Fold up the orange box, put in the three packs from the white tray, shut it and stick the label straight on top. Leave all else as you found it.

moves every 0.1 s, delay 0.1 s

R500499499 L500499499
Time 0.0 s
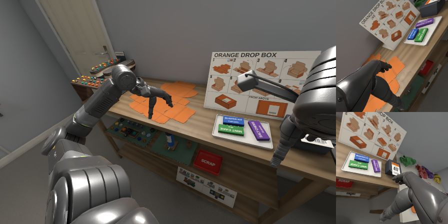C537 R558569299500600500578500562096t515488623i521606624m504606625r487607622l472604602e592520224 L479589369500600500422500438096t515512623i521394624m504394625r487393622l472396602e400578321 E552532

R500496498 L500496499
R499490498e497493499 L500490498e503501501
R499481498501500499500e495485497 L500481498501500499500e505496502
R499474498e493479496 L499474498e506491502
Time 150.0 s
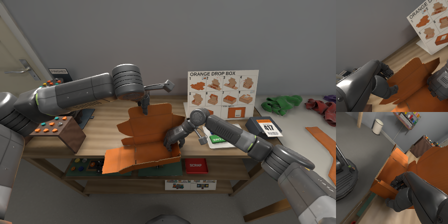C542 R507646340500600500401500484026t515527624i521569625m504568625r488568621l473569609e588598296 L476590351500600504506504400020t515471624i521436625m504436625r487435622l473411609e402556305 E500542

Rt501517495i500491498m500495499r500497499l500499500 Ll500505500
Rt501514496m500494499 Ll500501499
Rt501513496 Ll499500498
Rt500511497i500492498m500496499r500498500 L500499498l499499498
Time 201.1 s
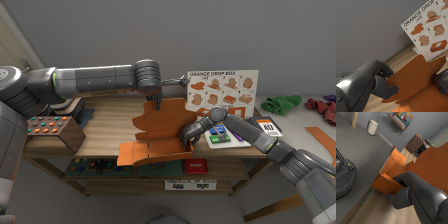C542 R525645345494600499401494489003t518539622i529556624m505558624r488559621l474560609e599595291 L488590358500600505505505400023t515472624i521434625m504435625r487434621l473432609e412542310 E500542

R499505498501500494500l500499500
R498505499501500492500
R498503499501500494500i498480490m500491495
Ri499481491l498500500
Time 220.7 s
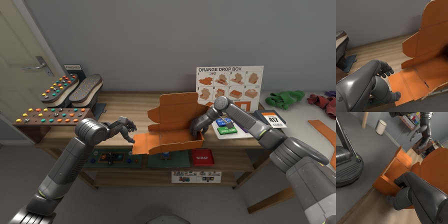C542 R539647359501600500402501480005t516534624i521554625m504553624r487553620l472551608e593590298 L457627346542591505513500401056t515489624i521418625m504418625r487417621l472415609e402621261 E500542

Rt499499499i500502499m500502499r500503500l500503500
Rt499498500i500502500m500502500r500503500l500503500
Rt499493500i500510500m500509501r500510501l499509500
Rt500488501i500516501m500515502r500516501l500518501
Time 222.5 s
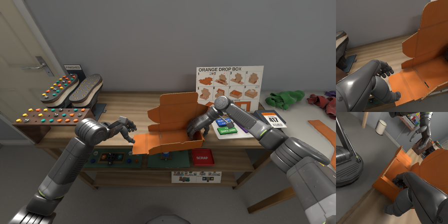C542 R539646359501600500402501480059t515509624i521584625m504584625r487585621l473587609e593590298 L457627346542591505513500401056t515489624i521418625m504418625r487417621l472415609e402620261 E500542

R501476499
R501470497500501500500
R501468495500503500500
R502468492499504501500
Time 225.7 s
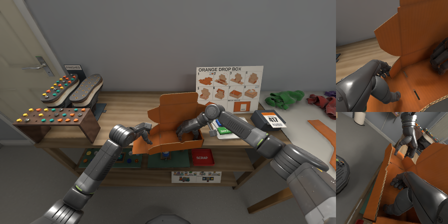C542 R525648356500600500400500508059t515509625i521583625m504583625r487585621l473587609e594595296 L476644354542590506513501401058t515489624i521416625m504418625r487417621l472415609e418627265 E500542

Ri500506500 L538500492i500503500
L535500502i500504500
L526499510e519498514
L518500510e508495515
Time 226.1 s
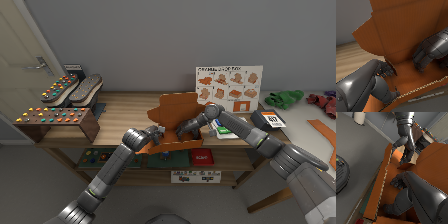C542 R525648356500600500400500508059t515510625i521584625m504584625r487585621l473587609e594595296 L490644352542591506513500401055t514488624i521419625m504418625r487417621l472415609e427629265 E500542

L501499503i501500500e493496506
Rt501499500 L484500494e482499494
Rm500504502 L468500491e474499487
L462500493i500499500e470497486
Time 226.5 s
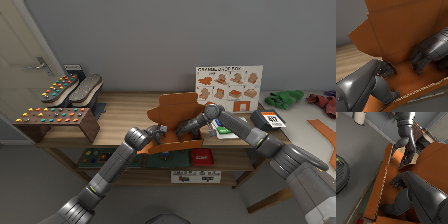C542 R525648356500600500400500508059t515510625i521585625m504584625r487585621l473587609e593595296 L489644351542591506513500401055t515488624i521420625m504418625r487417621l472415609e426628267 E500542

L459499495i500498500
L460500492
Ri500500501 L465499487
Rt500500499i500499501m500506502 L474499480
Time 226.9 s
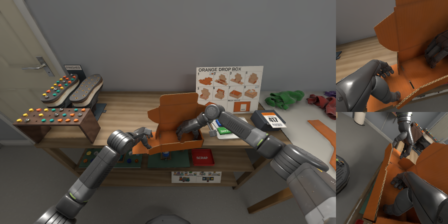C542 R525648356500600501400500508061t515509625i521588625m504583625r487585621l473587609e594595296 L474644348542590506513500401056t515489624i521418625m504418625r487417621l472415609e414627261 E500542

R502511498i500501500m500504501 L487499475
Rt500506500i500497500m500501500 L499501473
Rt501512500i500493500m500498500 L504501476
Rt501514500 L506501482
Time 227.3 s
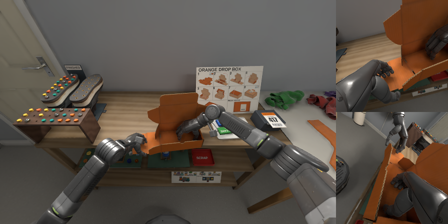C542 R525649357499600501400499508062t515509624i521588626m504583625r487585621l473587609e594595296 L469644338542590506513500401056t515489624i521418625m504418625r487417621l472415609e407626252 E500542

Rt501511500 L512500494
Rt500507500i500494500m500499500 L519500506
Rt500503500i500495500m500501500 L517500520
Rt500501500 L509500529
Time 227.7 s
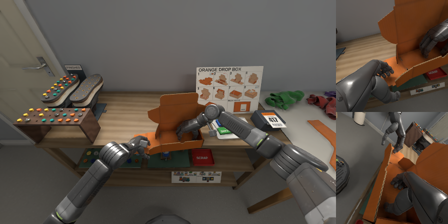C542 R524648357500600500400500508055t515514624i521587625m504582625r487585621l473587609e594595296 L475644337542590506513500401056t515489624i521418625m504418625r487417621l472415609e410628251 E500542

Rt500499500i500496500 L503499535
Rt500498500 L502499536
Rt500498500i500497500 L509500534500499500500t501499500
Rt500498500 L519501527
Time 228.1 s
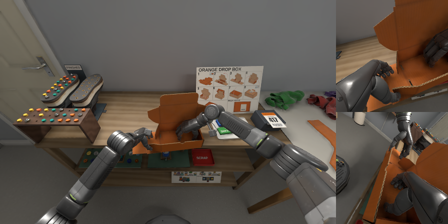C542 R524649356500600500400500508055t515514624i521586625m504582625r487585621l473587609e594595296 L476644350542590505513500401058t514490624i521418625m504418625r487417621l472415609e415627261 E500542

Rt500498500 L529502516
Rt500497500 L535502505t502498500e524502512
Rm500502501 L536502500e522502509
L533501501e517499511
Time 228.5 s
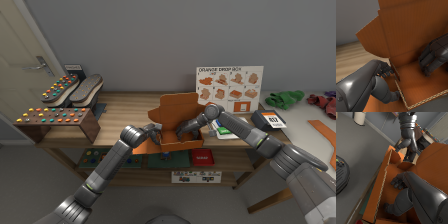C542 R524649356500600500400500508056t515513624i521586625m504582624r487585621l473587609e594595296 L487645355542591506514500401054t514487624i521418625m504418625r487417621l472415609e424627268 E500542

L527500502e511497512
L520500502t503501501e506496511
L512500502t503502501e503497506
hold
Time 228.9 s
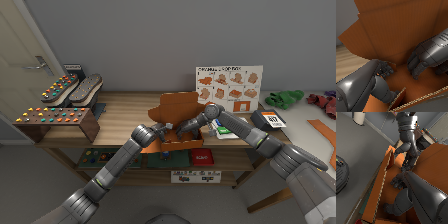C542 R524648356500600500400500508056t516512624i521585625m504581625r487585621l473587609e594595296 L496645356542591506514500401054t515487625i521418625m503418625r487417621l472415609e428626272 E500542

Lt501502500
hold
Lm501499500
hold
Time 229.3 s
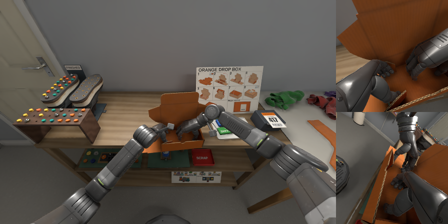C542 R524649357500600500400500508056t516512624i521585625m504581625r487585621l473587609e594595296 L497645356542590506514500401056t516489625i521418625m503418625r487417621l472415609e429626273 E500542

Lt500501500
L497499500500501500500
L490499499500502500500t499501499m501499500
L481499498m501499500
L473499497
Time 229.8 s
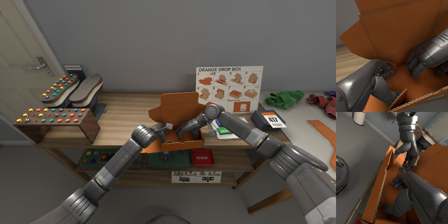C542 R524649357500600500400500508056t516512624i521585625m504581625r487585621l473587609e593595295 L495645356542590506513500401056t516488624i521418625m504417625r487417621l472415609e427626273 E500542

L469500496
L468500497m499500500
L470497497500503502500
L472491498500509506500
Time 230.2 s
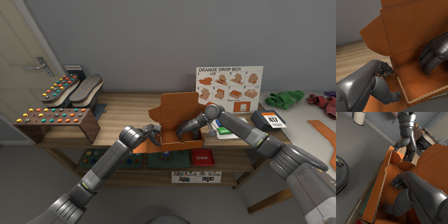C542 R524649357500600500400500508056t516512624i521585625m504581625r487585621l473587609e593595296 L483645354542590506512500401057t515489624i521418625m504417625r487417621l472415609e419625269 E500542

L474486498500515511500t500499501
L472482498501519514500
L472481497501521514500
L473482496502522513500
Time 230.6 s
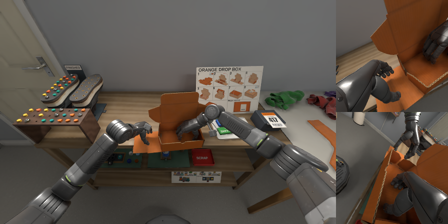C542 R524649357500600500400500508056t516512624i521585625m504581625r487585621l473587609e594595295 L472640353529596499492502400056t515489625i521418625m504417625r487417621l472415609e408619271 E500542

L479486495504523510500
L486492494506525506500
L492496493507525503500
L494498493508526501500
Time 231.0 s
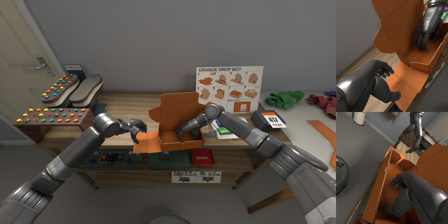C542 R525649357500600500400500508056t516512624i521585625m504581625r487585621l473587609e594595295 L464635351516599498460505408056t515488625i521418625m504417625r487417621l472415609e397611273 E500542

L495499492508525500500
L494499492508526500500
L494498492507526501500
L494498493507526501500
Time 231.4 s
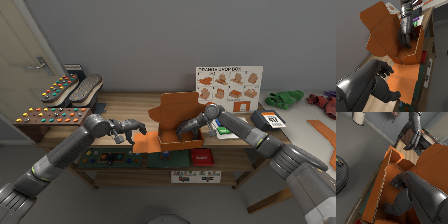C542 R525649357500600500400500508056t516512624i521585625m504581625r487585621l473587609e594595295 L462635348516599504431514429056t515488625i521418625m504417625r487417621l472415609e390606270 E500542

L494502486508523500500
L492509472509517498500
L490515457510510497500
L489519449509503495500
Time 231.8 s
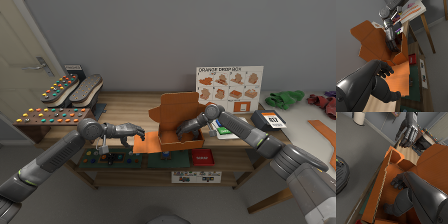C542 R524649356500600500400500508056t516511624i521585625m504581625r487585621l473587609e594595295 L459637340518598511415521452056t515488625i521418625m504417625r487417621l472415609e385603266 E500542

L490521447508498494500
L491521447507497494500
R502510497499499498500 L492526452507497495500
L494536462505498496500
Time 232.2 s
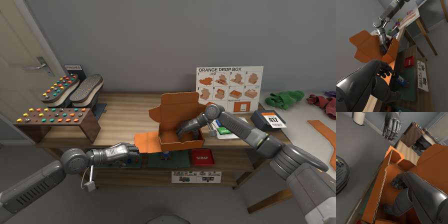C542 R525649357500600500400500508056t516511624i521585625m504581625r487585621l473587609e594595296 L455644320525594522417533454056t515488625i521418625m504417625r487417621l472415609e374598244 E500542

L496544476503498497500
L499547490
L500544497
L501536501
